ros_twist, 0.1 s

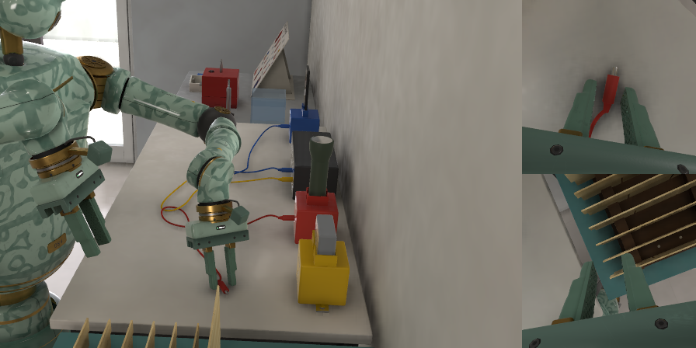R 454 -258 214, 38 6 -92, 16 -99 1, 27. L 546 -1 16, 26 -26 -93, -70 -72 1, 27. Base. Camera 950 -910 683, -32 86 -40, 93 36 4

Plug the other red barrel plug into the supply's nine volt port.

right_twist: {linear: {x: 0.000, y: 0.000, z: 0.000}, angular: {x: 0.00, y: 0.00, z: 0.00}}
right_gripper: {position: 0.027}
left_twist: {linear: {x: 0.000, y: 0.000, z: 0.000}, angular: {x: 0.00, y: 0.00, z: 0.00}}
left_gripper: {position: 0.000}
cmd_vel: {linear: {x: 0.000, y: 0.000}, angular: {z: 0.00}}
